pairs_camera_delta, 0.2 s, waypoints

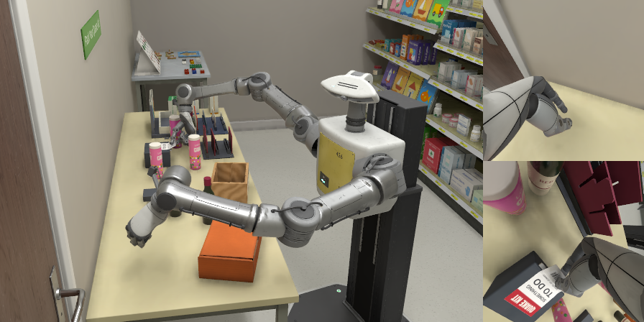R -296 -76 2203, -57 79 -23, 69 61 38, 0, tips 16 37 134, 19 52 134, 7 47 78, -11 43 69. L -288 214 1426, -14 52 84, 68 -56 46, 5, tips 16 -36 134, 17 -67 137, 7 -47 80, -11 -44 71. Base. Camera 907, -1 -91 -41

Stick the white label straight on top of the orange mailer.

R: position x=+0 y=+1 z=+2 rotation rx=-0.3 ry=+0.1 rz=+0.1 thumb thumb_x=+1 thumb_y=+10 thumb_z=-3 index index_x=+0 index_y=-2 index_z=-1 middle middle_x=+0 middle_y=+0 middle_z=-2 ring ring_x=+0 ring_y=+0 ring_z=-3 | L: position x=-1 y=+0 z=+0 grip=-1 thumb thumb_x=+0 thumb_y=+0 thumb_z=+0 index index_x=+0 index_y=+0 index_z=+0 middle middle_x=+0 middle_y=+0 middle_z=+0 ring ring_x=+0 ring_y=+0 ring_z=+0 | base forward=+0 left=-1 turn_left=+0.0
